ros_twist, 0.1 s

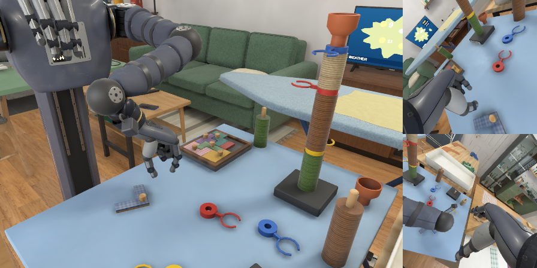R 497 -110 369, 0 0 -100, 100 0 0, 96, tips 15 -12 123, 21 106 124, 4 106 125, -13 107 122, -28 104 102. L 554 43 72, 0 0 -100, -21 -98 0, 17, tips 15 -24 125, 15 -69 125, 6 -44 74, -10 -41 66, -22 -39 60. Base. Camera 1050 -252 462, -69 57 -46, 63 77 1

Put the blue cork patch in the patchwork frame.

right_twist: {linear: {x: 0.000, y: 0.000, z: 0.000}, angular: {x: 0.00, y: 0.00, z: 0.00}}
right_gripper: {position: 0.096}
right_thumb: {thumb_x: 0.000, thumb_y: 0.000, thumb_z: 0.000}
right_index: {index_x: 0.000, index_y: 0.000, index_z: 0.000}
right_middle: {middle_x: 0.000, middle_y: 0.000, middle_z: 0.000}
right_ring: {ring_x: 0.000, ring_y: 0.000, ring_z: 0.000}
right_little: {little_x: 0.000, little_y: 0.000, little_z: 0.000}
left_twist: {linear: {x: 0.001, y: -0.172, z: -0.042}, angular: {x: 0.01, y: 0.01, z: 0.58}}
left_gripper: {position: 0.017}
left_thumb: {thumb_x: 0.000, thumb_y: 0.000, thumb_z: 0.000}
left_index: {index_x: 0.000, index_y: 0.000, index_z: 0.000}
left_middle: {middle_x: 0.000, middle_y: 0.000, middle_z: 0.000}
left_ring: {ring_x: 0.000, ring_y: 0.000, ring_z: 0.000}
left_little: {little_x: 0.000, little_y: 0.000, little_z: 0.000}
cmd_vel: {linear: {x: 0.000, y: 0.000}, angular: {z: 0.00}}
